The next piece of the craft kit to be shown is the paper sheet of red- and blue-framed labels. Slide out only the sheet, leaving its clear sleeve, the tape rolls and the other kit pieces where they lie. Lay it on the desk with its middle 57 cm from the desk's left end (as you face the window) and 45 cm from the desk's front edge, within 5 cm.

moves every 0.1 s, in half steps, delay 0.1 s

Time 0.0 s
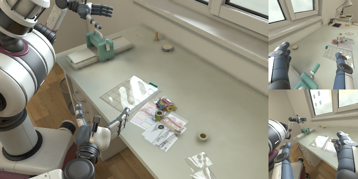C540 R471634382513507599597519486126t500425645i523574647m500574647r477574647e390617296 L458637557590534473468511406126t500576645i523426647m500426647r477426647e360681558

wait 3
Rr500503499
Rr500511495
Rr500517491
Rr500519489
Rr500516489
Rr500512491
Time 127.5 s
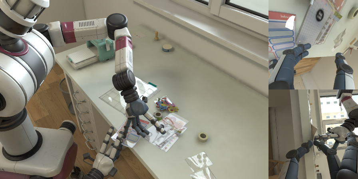C540 R479706406554493584496400494000t500490646i523593636m500507648r477598634e400669308 L507693409536579451577445468080t500576645i523485647m500479647r477397629e477629515

R498500500t500513494i500496503m500479490r500498502 L498492502
R497498495t500516492i500493504m500475487r500495504 L504472509
R495496493i500493504r500494505 L509454516
R497494495i500493504r500494504 L515450526e492478529
Ri500493504r500496503 L520460531
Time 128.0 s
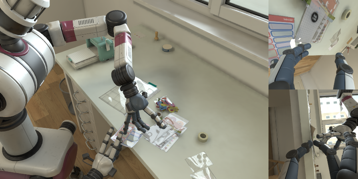C540 R478705405554493584496400494000t500490646i523587640m500506648r477593637e399669307 L508687412538578451576443469079t500576645i523485647m500479647r477399630e477626517

R500500498i500494503r500496502 L514478521
Ri500494503r500496502
hold
Rr500495503 L502502500
Rr500494503
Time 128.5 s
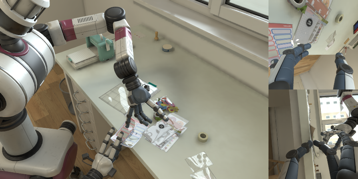C540 R478705405554493584496400494000t500490646i523579645m500506648r477586641e399668307 L510682415538578450576443469079t500576645i523485647m500479647r477399630e476623521

Rt500497499m500501499
hold
hold
Rm500499499
Rm500498499
Rm500498498
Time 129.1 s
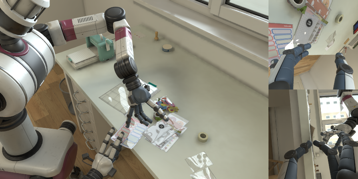C540 R478705405554493584496400494001t500488645i523578645m500506647r477580644e399668307 L510682415538578450576443469079t500576645i523485647m500479647r477399630e476623522

hold
hold
Rm500498498
hold
Rm500497498
Rm500497498
hold
Rm500497498
Rm500497498
R498500500
R498498500
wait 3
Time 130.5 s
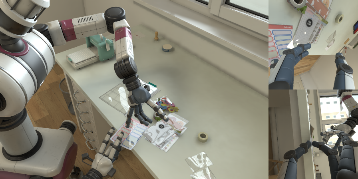C540 R478704405554493584496400494000t500486645i523578645m500503643r477580644e399668307 L510682415538578450576443469079t500576645i523485647m500479647r477399630e476623521

Rm500493497
hold
hold
Rm500493496
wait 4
Rm500493496
hold
hold
Rt500497499
hold
hold
Rm500495497
Rm500496497
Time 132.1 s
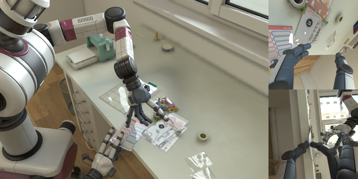C540 R478704405554493584496400494000t500481645i523578645m500498641r477580644e399668307 L510683415538578450576443469079t500576645i523485647m500479647r477399630e476623521

hold
Rm500496497
hold
Rm500496497
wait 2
R502496502488500508500m500496497
R502490502476500515500
R502486502469500518500
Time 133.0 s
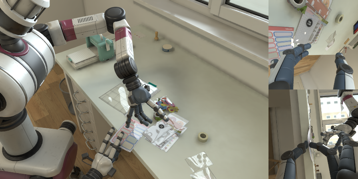C540 R478704405554496584498400497000t500480645i523578645m500496638r477580644e399667306 L510683415538578451576443469079t500576645i523485647m500479647r477399630e476623521

R502488502469500520500m500496497
R502488502471500520500 L500500500
R502488502471500518500
R500492502481500510500
R500496500493500505500
